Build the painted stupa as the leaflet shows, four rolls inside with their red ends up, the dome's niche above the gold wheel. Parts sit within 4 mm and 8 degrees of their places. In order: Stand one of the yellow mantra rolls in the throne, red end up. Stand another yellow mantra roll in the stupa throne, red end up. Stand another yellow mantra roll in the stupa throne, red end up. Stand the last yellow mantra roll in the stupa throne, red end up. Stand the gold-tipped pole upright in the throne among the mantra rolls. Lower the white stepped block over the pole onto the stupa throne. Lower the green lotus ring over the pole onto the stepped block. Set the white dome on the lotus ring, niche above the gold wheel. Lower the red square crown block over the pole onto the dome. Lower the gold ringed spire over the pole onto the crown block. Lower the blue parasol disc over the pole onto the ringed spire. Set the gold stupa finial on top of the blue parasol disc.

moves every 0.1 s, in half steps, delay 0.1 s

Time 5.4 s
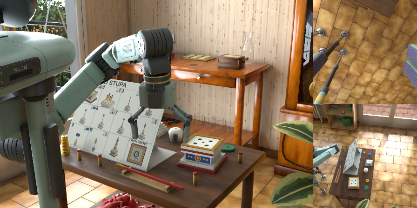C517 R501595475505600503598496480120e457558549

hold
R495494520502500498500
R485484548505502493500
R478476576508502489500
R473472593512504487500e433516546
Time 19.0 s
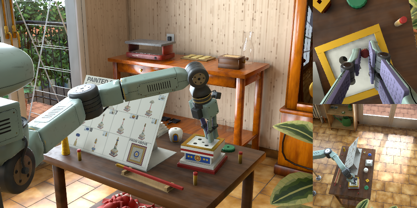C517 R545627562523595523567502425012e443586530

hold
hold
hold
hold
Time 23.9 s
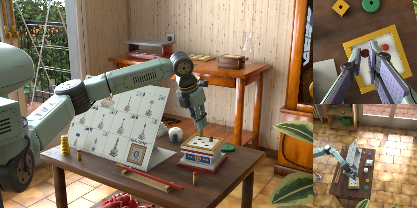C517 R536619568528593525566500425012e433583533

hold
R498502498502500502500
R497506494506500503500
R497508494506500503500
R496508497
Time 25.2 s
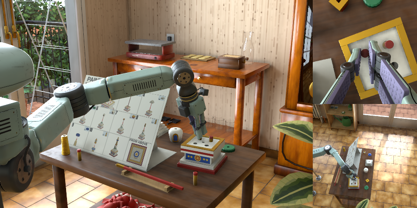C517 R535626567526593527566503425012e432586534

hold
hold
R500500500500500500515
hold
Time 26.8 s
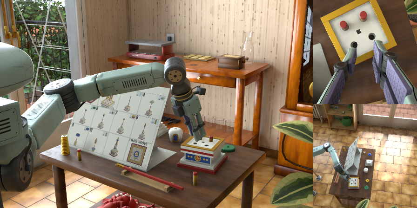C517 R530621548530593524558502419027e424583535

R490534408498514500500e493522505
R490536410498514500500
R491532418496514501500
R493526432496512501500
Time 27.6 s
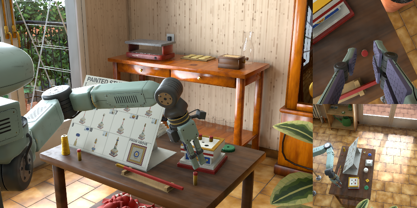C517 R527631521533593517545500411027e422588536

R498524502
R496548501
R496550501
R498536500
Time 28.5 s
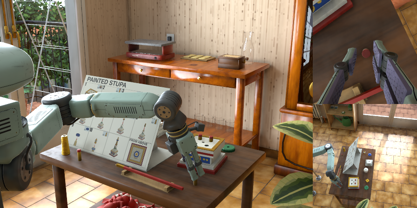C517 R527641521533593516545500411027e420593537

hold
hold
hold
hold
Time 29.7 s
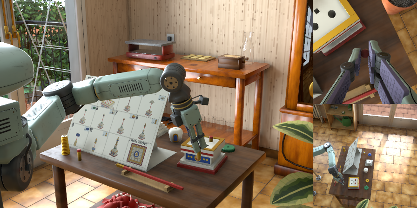C517 R531621532532594516545500411012e424584536

R543464599502500498500
R537484584504500499500
R526512560
R514524532
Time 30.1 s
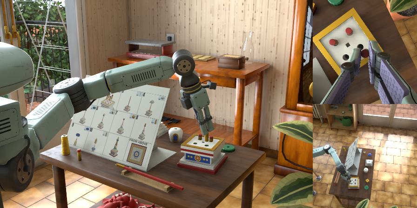C517 R539616551532594516545500411012e432582533

R504516513
R499504504
hold
hold
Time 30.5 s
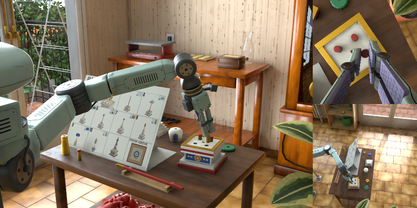C517 R540618554532593517545501411012e434583533

R497506496504500503500
R495510493506500503500
R497510496
R498508498
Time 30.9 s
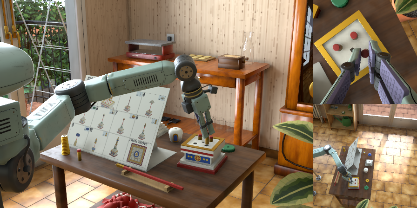C517 R540620553531593520545504411012e433583533

R500510500e500512502
R500512500
R500520498
R500526500
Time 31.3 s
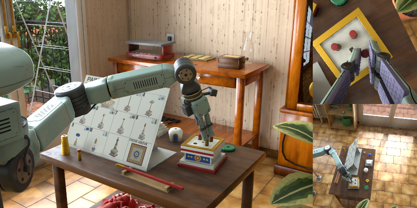C517 R540622553531593519545504411012e433585534

R500522500
R500512500
R500506500
hold
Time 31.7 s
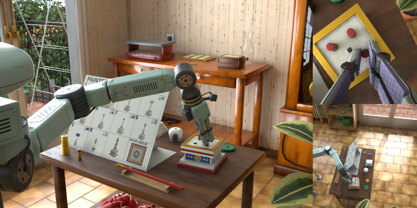C517 R540626553531593520545504411012e432587534

hold
hold
R500500500500500500515
hold
hold
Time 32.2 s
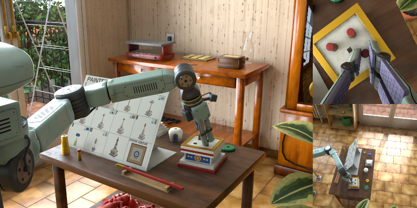C517 R540626553531593519545504411013e432587534

hold
hold
hold
R494484497
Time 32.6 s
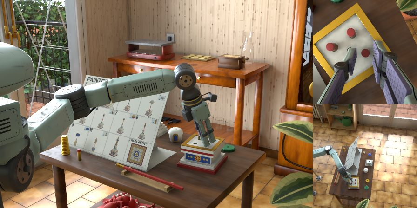C517 R540626553531593520545504411027e432587534

R485454494500498500500
R457444488500492500500
R422462479498486502500
R399484474496480501500
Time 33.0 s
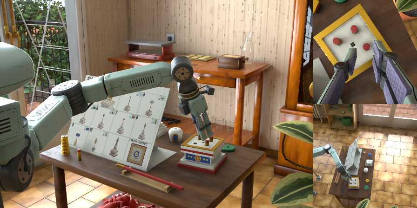C517 R535619552530593520547504412027e429583534

R393494473496478503500
R388500477497476504500
R387506485497476504500e403508501
R387514497496478501500e402516497
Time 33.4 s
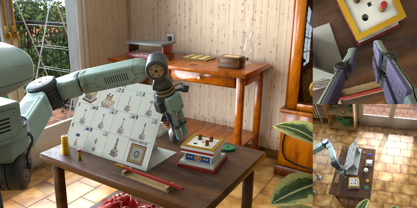C517 R512617546526594523561503421027e409581536

R392522510496478501500
R392530520496478503500
R395538530496480501500
R400540539498480502500
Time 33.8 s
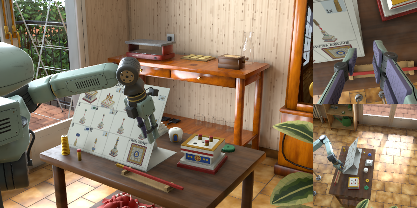C517 R488621547522594526573502432027e387584534

R403542544498480502500
R405538544498480502500
R401534545500480500500
R397524543500480500500e421528457
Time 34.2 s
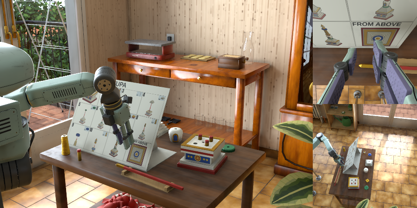C517 R467630556518595527582501443027e368591527

R394514538500480500500e425526454
R395504534502480500500
R391494530502478500500
R402492525500480498500
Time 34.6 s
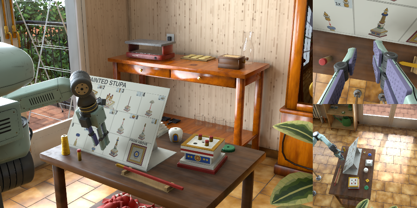C517 R444633564514594530590500457027e352596517

R416490521500484498500
R444494513502488500500
R475496505
R496500501
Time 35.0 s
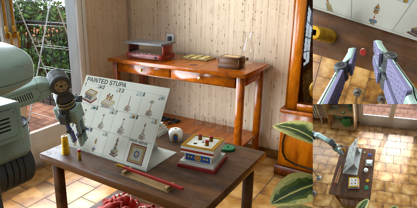C517 R425631568512594533595499468027e341597507

hold
hold
R502524500
R502548500
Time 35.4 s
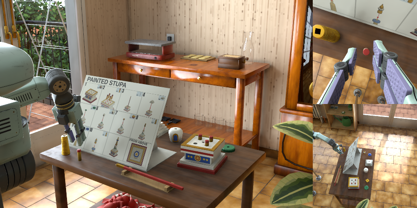C517 R425631569511594533595500469027e341597506

R502550500
R502534500
R500518500
hold
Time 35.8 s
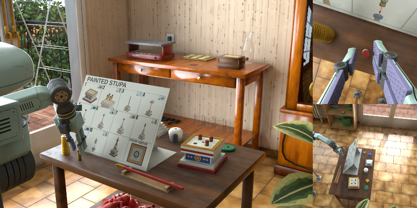C517 R425640569511594533595500469027e341601506

hold
hold
hold
R500500500500500500473
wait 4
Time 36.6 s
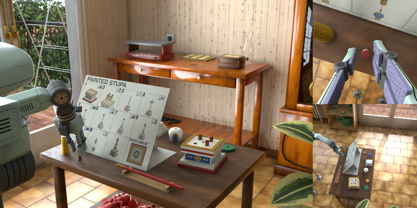C517 R425641569511594533595500469027e341602506

hold
hold
hold
R502494498
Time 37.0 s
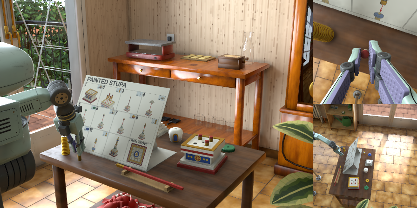C517 R425641569511594533595500469012e341602506

R504466497
R513438492500504500500
R540432475500508500500
R568438457500514500500
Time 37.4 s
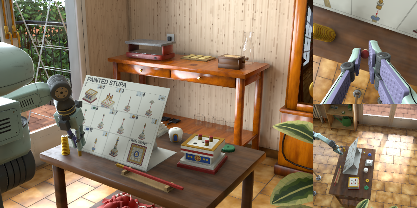C517 R427634568511594533595500467012e342598507

R586448447500516500500
R590458447500516500500e549472543
R591464452500518500500e562474547
R597468454500518500500
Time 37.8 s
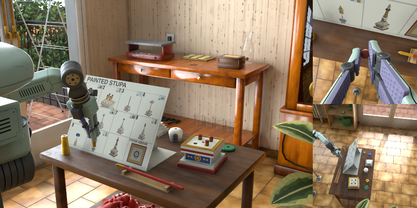C517 R444622557515594532590500457012e351589515

R603472457500518498500
R606476464500516498500
R609480472500516498500
R608484480500516500500
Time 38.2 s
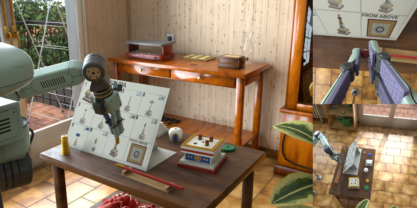C517 R466616549519594530584501446012e368582526

R608488490500516500500
R611492503500514498500
R611496515502514498500
R608500523502512498500
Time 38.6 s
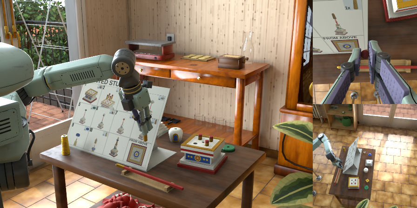C517 R490613547522594527577501437012e390577533

R609500531500512498500
R608502537500512498500
R606504538502512500500
R602508538502510500500
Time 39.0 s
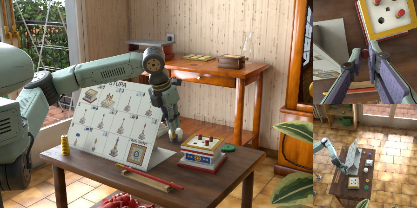C517 R514613553524594524571500430012e412577535

R577524530502508498500
R546538520
R519528511502502498500
R505512505
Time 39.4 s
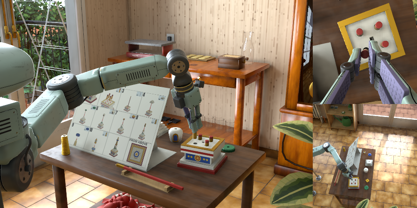C517 R531617559525594523567501426012e428579534

hold
hold
hold
R497504496504500501500e500504502
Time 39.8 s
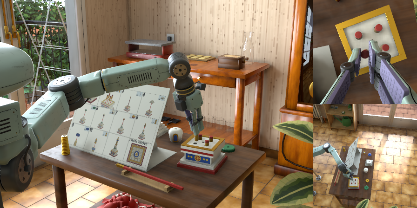C517 R532619559525594524567501425012e428580534

R495508491508500503500e496504501
R495508493
R498508498
R500510500
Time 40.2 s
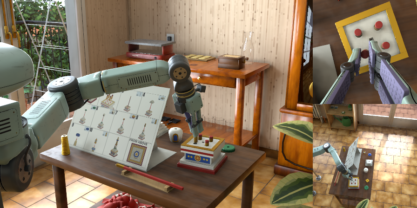C517 R531620558524593527566505425012e428581534

R500514500
R500520500
R500524500
R500522500
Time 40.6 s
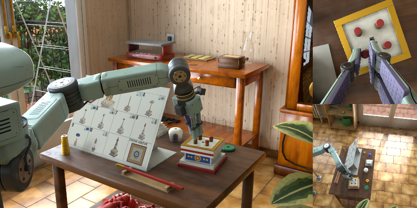C517 R531623558524593527567505425012e427582534

R500514500
hold
hold
hold
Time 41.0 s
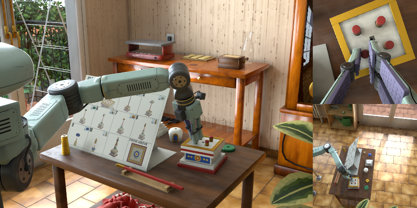C517 R531626558524593527566504425012e427584535

R500500500500500500518
hold
hold
hold
hold
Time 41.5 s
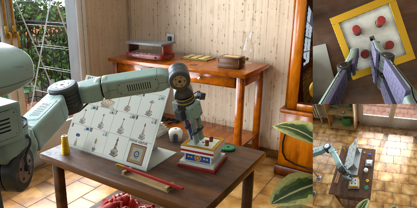C517 R531626558524593527567504425024e427584535

hold
R496486497500498500500
R491460493500494502500
R484452486496484503500
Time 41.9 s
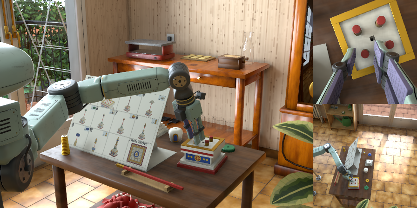C517 R531625558524593527567504426030e427583535

R477476479491474505500
R475498478491466505500
R473508478491464505500
R473510478489466505500
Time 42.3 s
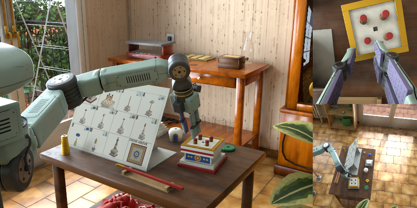C517 R526619554516595526579503439030e427578533

R473512478489464505500
R475514478489464505500
R475514478489464505500
R473512478488464502500
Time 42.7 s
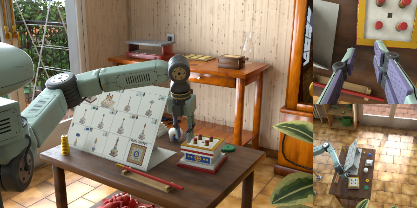C517 R520622549507597522592502462030e427578534

R473512478488464502500
R473512478488466502500
R475514476488466500500
R475512476488464500500
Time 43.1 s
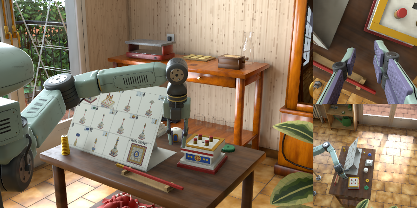C517 R514625544501599514599501488030e425579534

R475512478488464500500
R475512478490464499500e479518507
R475512478490464497500e477516507
R475512478488466496500e471514506
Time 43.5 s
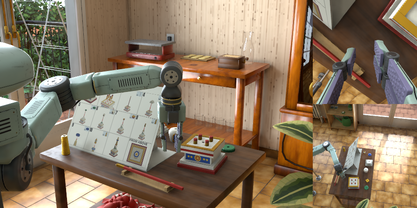C517 R509627539499600506599500516030e420581535

R475512476488464496500
R475512478488464496500
R475512478488466496500
R475512478489466494500
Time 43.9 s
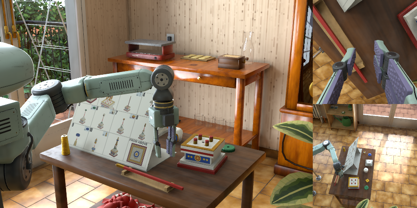C517 R503630534502600498591499542030e413584536

R475512478491464495500
R475512478491464495500
R477512479491466493500
R478510481491468493500
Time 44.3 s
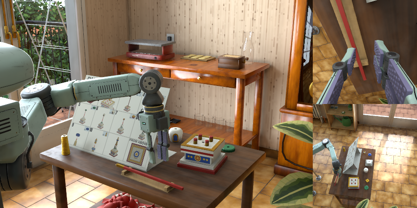C517 R498633529507599492576500565030e404587537

R480508483493472495500
R487506488496482497500
R495504495498492498500
hold
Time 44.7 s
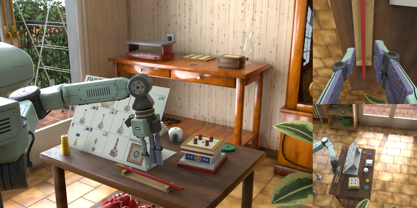C517 R494634525513599490562500578030e397589536

R500500500
hold
hold
R500528498
R499554496e500532502
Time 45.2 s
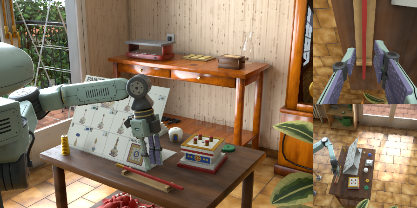C517 R494635525514598489561500579030e396589536

R499554496
R500538500
R500520500
hold
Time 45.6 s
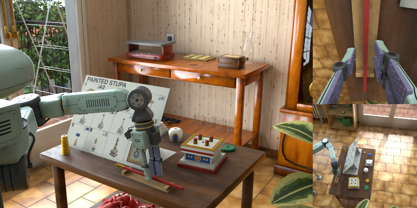C517 R494645525514598489561500579030e395595537

hold
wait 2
R500500500500500500470
hold
hold
